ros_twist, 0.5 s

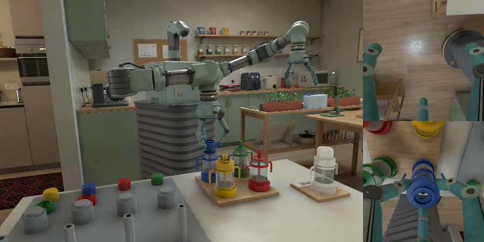R 468 -245 150, 0 0 -100, -80 -59 0, 49, tips 0 -33 146, 28 16 146, -29 16 146. L 526 339 336, 0 0 -100, 0 -100 0, 142, tips 0 82 147, 71 -41 147, -71 -41 147. Base. Camera 1006 -870 373, -72 67 -17, 68 73 -4

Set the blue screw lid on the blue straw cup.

right_twist: {linear: {x: 0.000, y: 0.000, z: -0.022}, angular: {x: 0.00, y: 0.00, z: 0.00}}
right_gripper: {position: 0.035}
right_thumb: {thumb_x: 0.000, thumb_y: 0.000, thumb_z: 0.000}
right_index: {index_x: 0.000, index_y: 0.000, index_z: 0.000}
right_middle: {middle_x: 0.000, middle_y: 0.000, middle_z: 0.000}
left_twist: {linear: {x: 0.000, y: 0.000, z: 0.000}, angular: {x: 0.00, y: 0.00, z: 0.00}}
left_gripper: {position: 0.142}
left_thumb: {thumb_x: 0.000, thumb_y: 0.000, thumb_z: 0.000}
left_index: {index_x: 0.000, index_y: 0.000, index_z: 0.000}
left_middle: {middle_x: 0.000, middle_y: 0.000, middle_z: 0.000}
cmd_vel: {linear: {x: 0.000, y: 0.000}, angular: {z: 0.000}}
